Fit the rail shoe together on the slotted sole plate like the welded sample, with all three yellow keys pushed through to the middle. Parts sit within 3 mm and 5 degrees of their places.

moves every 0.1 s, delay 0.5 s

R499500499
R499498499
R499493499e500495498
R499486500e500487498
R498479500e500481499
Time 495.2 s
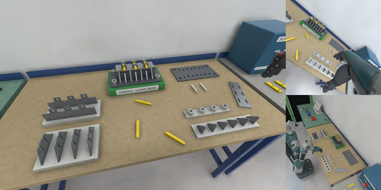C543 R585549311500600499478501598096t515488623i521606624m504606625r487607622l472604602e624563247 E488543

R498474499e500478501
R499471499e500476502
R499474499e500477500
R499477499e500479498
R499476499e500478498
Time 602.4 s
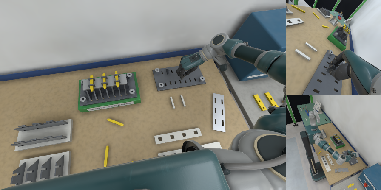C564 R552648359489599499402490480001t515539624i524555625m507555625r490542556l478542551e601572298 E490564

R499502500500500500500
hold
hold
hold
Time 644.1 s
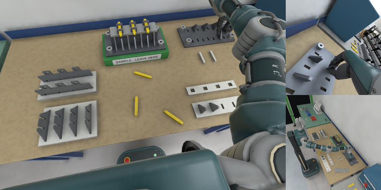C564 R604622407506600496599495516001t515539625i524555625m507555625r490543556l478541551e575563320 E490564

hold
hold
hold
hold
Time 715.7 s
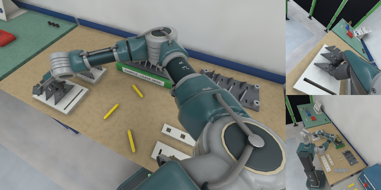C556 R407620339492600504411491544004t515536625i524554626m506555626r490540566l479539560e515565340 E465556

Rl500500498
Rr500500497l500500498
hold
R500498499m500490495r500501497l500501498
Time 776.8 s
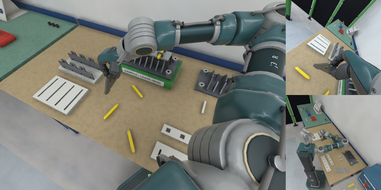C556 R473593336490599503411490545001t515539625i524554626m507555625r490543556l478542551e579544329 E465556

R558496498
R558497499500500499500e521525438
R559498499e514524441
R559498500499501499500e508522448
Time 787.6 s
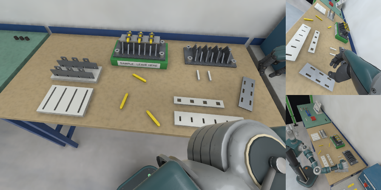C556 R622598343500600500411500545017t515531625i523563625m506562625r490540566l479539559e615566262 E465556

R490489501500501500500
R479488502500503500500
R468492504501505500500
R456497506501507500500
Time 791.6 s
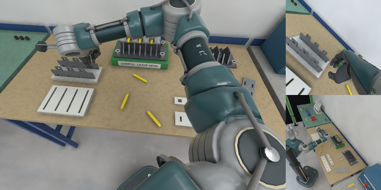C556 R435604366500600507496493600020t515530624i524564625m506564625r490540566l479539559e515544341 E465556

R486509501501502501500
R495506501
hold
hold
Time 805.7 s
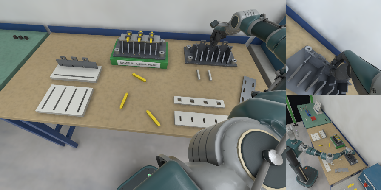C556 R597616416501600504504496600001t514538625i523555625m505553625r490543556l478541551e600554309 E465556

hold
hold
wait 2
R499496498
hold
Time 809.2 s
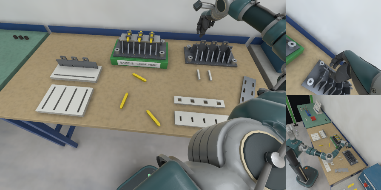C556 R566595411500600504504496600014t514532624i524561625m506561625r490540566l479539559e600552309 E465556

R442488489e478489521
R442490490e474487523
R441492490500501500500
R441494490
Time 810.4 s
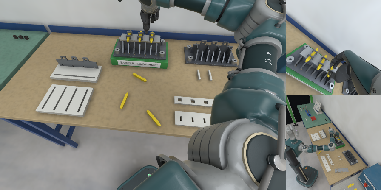C556 R497584400501600506508494600014t514532624i524561625m506561625r490540566l479539559e569542334 E465556

R443512489500501500500e447500508
R443513489t500499500i500501500e446502505
R443515489
R444515489501501500500m500501500
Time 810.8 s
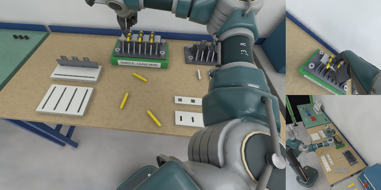C556 R474586396501600507508493599016t515532624i524562625m506562625r490540566l479539559e551540340 E465556

R444514489
R444514489t500499500i500501500
R445514489e444509486
R447514489
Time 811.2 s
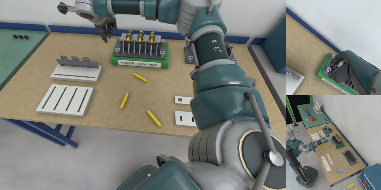C556 R454590393501600507509493599017t515531624i524563625m506563625r490540566l479539559e535540342 E465556

R454514491501501501500
R463514492
R477513495
R487511496501500500500
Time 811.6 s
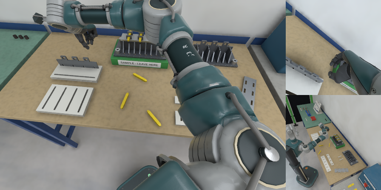C556 R429597389501600508510492599019t515530624i524564625m506564625r490540566l479539559e506545338 E465556

R495507498
hold
R500499498
hold
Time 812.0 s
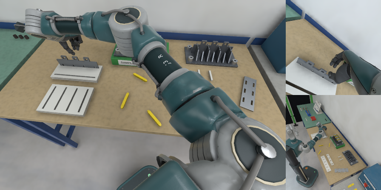C556 R413603386501600508511492599019t515530624i524564625m506564625r490540566l479539559e490550331 E465556

hold
hold
hold
R501499499
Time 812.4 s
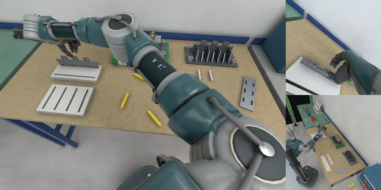C556 R412605386501600509511491599019t515530624i524564625m506564625r490540566l479539559e488551330 E465556

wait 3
R499506498
R499512499
R499520498t500504499i500498499m500497499r500500499
R500523498t500501500i500498500m500499500r500500501
R500522498t500503500m500498500r500500499
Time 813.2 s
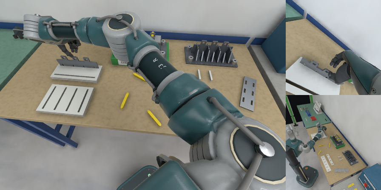C556 R412604386501600509511491599019t515530624i524564625m506564625r490540566l479539559e488551330 E465556

R500516499t501509498i499496499m500496498r500500498l500500498
R500508498t500500501i500499500m500501500r500500501l501500500
Ri500501501m500501501r500500501l500500501
R501500498i501502501
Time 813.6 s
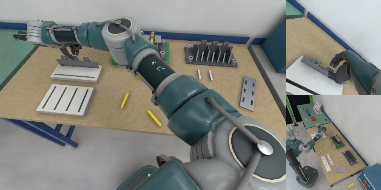C556 R411610386501600509511491599017t515531624i524563625m506562625r490540566l479539559e488554330 E465556

Rt500501500i500498500m500498500
Rt500506500i500494500m500494500
hold
Rt500505500i500494500m500495500
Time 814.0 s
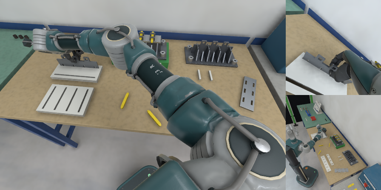C556 R411616386501600509511491599013t515534624i523561625m506562625r490540566l479539559e487558329 E465556

Rt500505500i500494500m500494500
Rt500500499i500494500m500494500
Rt500506497i499497498m500498498l501500499
Rt501515494i498494496m499495496r500500497l501500497
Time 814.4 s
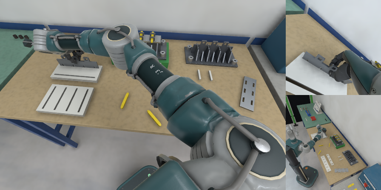C556 R411616386501600509511491599008t515536625i524559626m506559626r490540566l478539560e487558329 E465556

Rt502524491i498492496m499493495
Rt503523491i498491496r500500497l501500497
Ri498490496m499491495r500500497l501500497
Rt503520492i497489495
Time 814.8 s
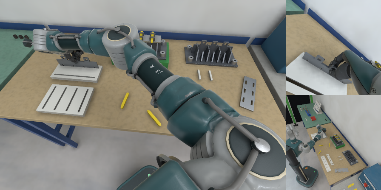C556 R411616386501600509511491599003t515536625i524553626m507554626r490540566l478539560e487558329 E465556

Rr500500497l500500498
Rr500500497l500500498
hold
Rr500501497l500501498
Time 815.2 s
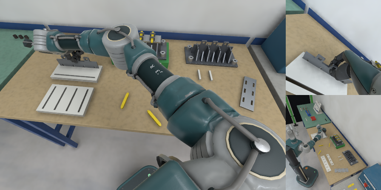C556 R411616386501600509511491599001t515539624i524555626m506555625r490540562l479539555e487558329 E465556

hold
hold
R501497499
Rr499501499l500501499
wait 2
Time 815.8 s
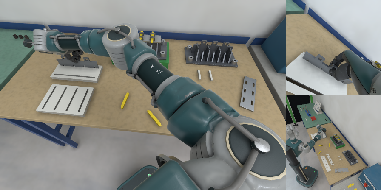C556 R411616386501600509511491599001t515539624i523555625m505555625r490540558l479540553e487558329 E465556

R500492498t502520492r500502499l500501500
R500487498e496492499
R500481498
R500480498
R501479500
R501483501
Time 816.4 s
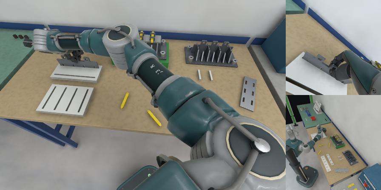C556 R412616386501600509511491599001t515539624i523555625m505555625r490541556l478541551e487558329 E465556

R500488500
hold
hold
hold
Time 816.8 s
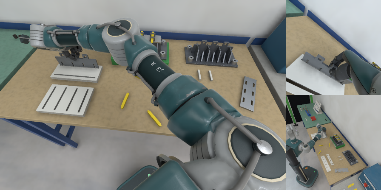C556 R412611386501600509511491599001t515539624i523555625m505555625r490543556l478542551e488553330 E465556

hold
hold
hold
hold
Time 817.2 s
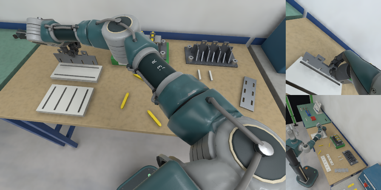C556 R412607387501600509511491599001t515539624i523554625m505555625r490543556l478542551e488552330 E465556

R500498498
hold
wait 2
R503491497
R508485496
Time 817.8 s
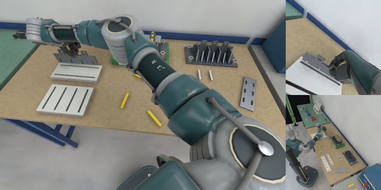C556 R412607387501600509511491599001t515539624i523554625m505555625r490543556l478542551e488553330 E465556

R518480494
R530481491
R542483488e545487520
R550485485e553487519
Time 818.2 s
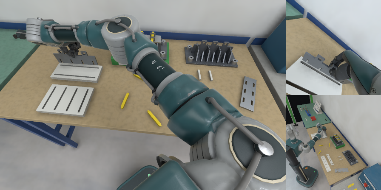C556 R412608387501600509511491599001t515539624i523555625m505555625r490543556l478542551e488552330 E465556

R555486484e557486515
R556487484e557490511
R556487484e557493507
R556486484499500500500e556492503
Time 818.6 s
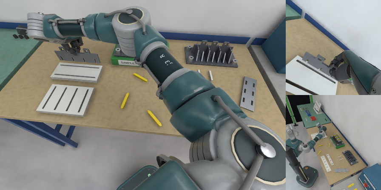C556 R419602385501600509511491599001t515539624i523554625m505555625r490543556l478542551e497549334 E465556

R556487483e556493499
R557486484e557494495
R557487485e555499492
R557488487e557500488
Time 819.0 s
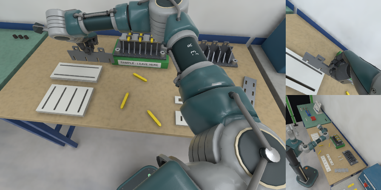C556 R442598379501600509511491599001t515539624i523554625m505555625r490543556l478542551e525543342 E465556

R558489489e557503484
R559489492e557505479
R559491495e559507474
R559492498e555510470
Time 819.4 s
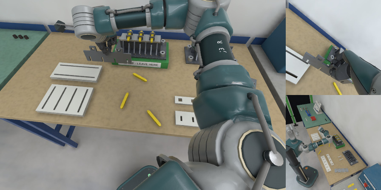C556 R465593373500600509511491599001t515539624i523554625m505555625r490543556l478542551e548540341 E465556

R559493501500500499500e554512466
R559493503
R559495506
R559496509
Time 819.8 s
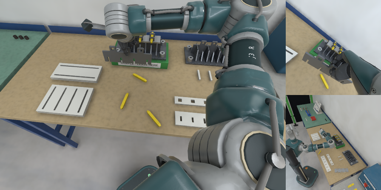C556 R488591370500600508511492599001t514539624i523554625m505555625r490543556l478542551e571543333 E465556

R558497512
R557498514
R556499517501500499500
R556500520
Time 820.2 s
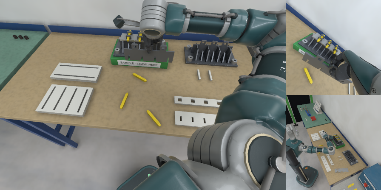C556 R512589371500600507511493599001t514539624i523554625m505555625r490543556l478542551e591548318 E465556

R555501522e513512475
R554501523
R553501524
R553502524
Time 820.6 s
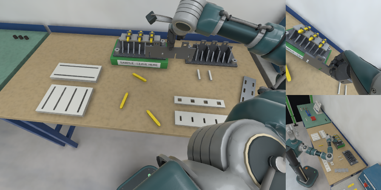C556 R535590377500600507511493599001t514539624i523554625m505555625r490543556l478542551e604554303 E465556

R553502523
R553501523e501503497
R552501523e498503504
R550501522
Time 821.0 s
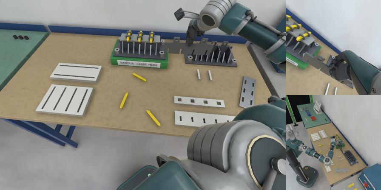C556 R556591387500600507510493599001t514539624i523554625m505555625r490543556l478542551e608558295 E465556

R543503519500501499500
R535503515
R522505510
R513506505
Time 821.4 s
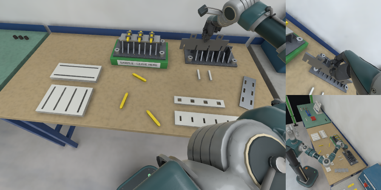C556 R578594397500600507510494599001t514539624i523554625m505555625r490543556l478542551e608559294 E465556

R504504501
hold
hold
hold
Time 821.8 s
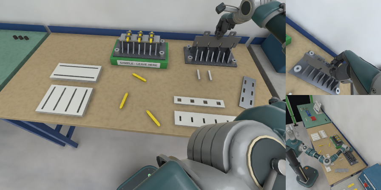C556 R594596405500600506511494599001t514539624i523554625m505555625r490543556l478542551e607557296 E465556

hold
hold
hold
R498496498
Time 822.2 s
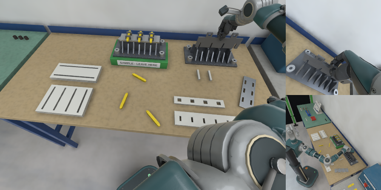C556 R597599407500600506511494599001t514539624i523554625m505555625r490543556l478542551e607557297 E465556

hold
hold
hold
R499497498
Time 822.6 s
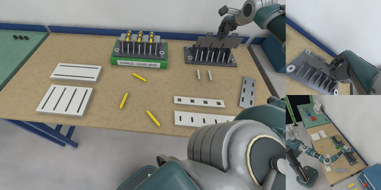C556 R597599407500600506511494599001t514539624i523554625m505555625r490543556l478542551e607557297 E465556

R499499499
R499501500
R499503500
R499503500499500500500
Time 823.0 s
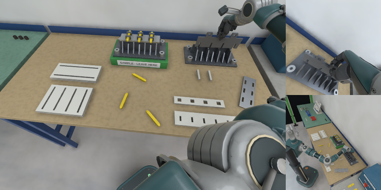C556 R596598407500600506511494599001t514539624i523554625m505555625r490543556l478542551e607557297 E465556

R499503499
R499502499
R499502498
R499502498
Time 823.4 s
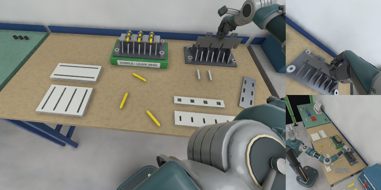C556 R596600407500600506511494599001t514539624i523554625m505555625r490543556l478542551e606557297 E465556

R499503498
R499503498
R499503498
R499502498
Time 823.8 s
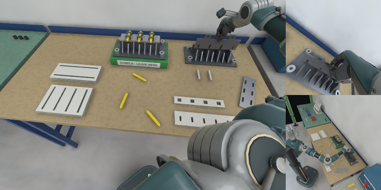C556 R596602408500600505511495599001t514539624i523554625m505555625r490543556l478542551e606557298 E465556

R499502497
R499502497
R499503496
R499503496i498488495m500491495
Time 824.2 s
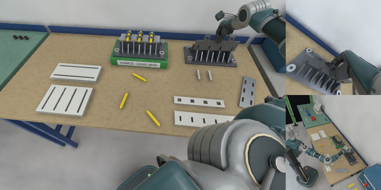C556 R596604408500600505511495599001t514539624i523554625m505555625r490543556l478542551e606557298 E465556

R499503496
R499502497
R500502498
R500502498
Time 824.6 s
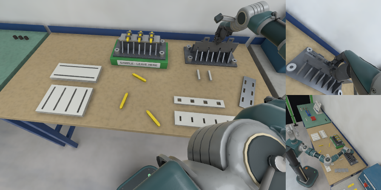C556 R596607407500600505511495599001t514539624i523554625m505555625r490543556l478542551e606557298 E465556

R499503498
R499505497
R500507497502500500500
R500498499500500500500
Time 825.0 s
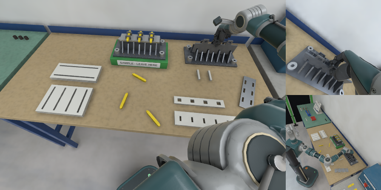C556 R596609407500600505511495599001t515539624i525554625m506555625r490543556l478542551e606557297 E465556

hold
hold
hold
hold
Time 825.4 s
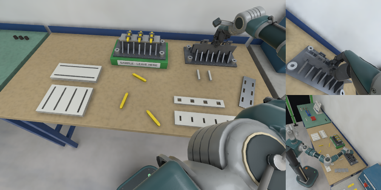C556 R596610407500600506511494599000t515539624i525554625m506554625r490543556l478542551e607557298 E465556

hold
hold
R499497499
R499494499
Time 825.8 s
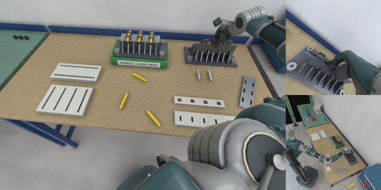C556 R596609407500600506511494599001t515539624i525554625m506555625r490543556l478542551e607557298 E465556

R499493499500500499500t503521492i496487495m500492496
R499492499499500498500
R498495499
R499499499
R499502499
R500503498
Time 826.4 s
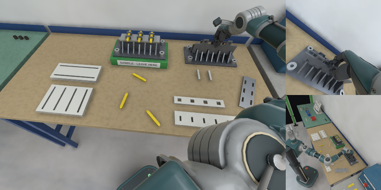C556 R596609407500600506511494599001t515539624i525554625m506555625r490543556l478542551e606556298 E465556

R499503498
R499503498
R499502498502500500500
R499502497503500499500
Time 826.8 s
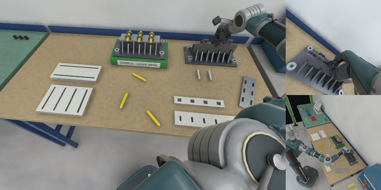C556 R596609407502600505511495599001t515539624i523554626m507555625r490543556l478542551e606556298 E465556

R499503497505500499500
R499503497507500499500
R500502497508500499500
R499502497507500499500
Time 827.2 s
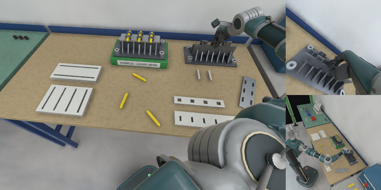C556 R596611407502600505511495599001t515539624i523554626m507555625r490543556l478542551e606556298 E465556

R498503497505499500500
R499504497
R499503498
R499503498501500500500
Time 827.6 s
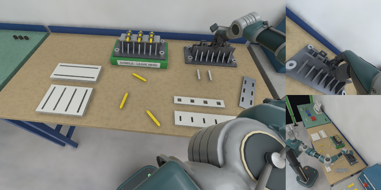C556 R596614407503599512511487599001t515538624i523554626m507555625r490543556l478542551e608557295 E465556

R498501498
hold
hold
R499497499
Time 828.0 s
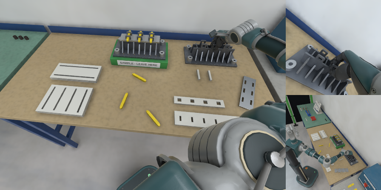C556 R596616407503598518511482598001t515538624i523554626m507555625r490543556l478542551e608557294 E465556

hold
hold
hold
R499497498
hold
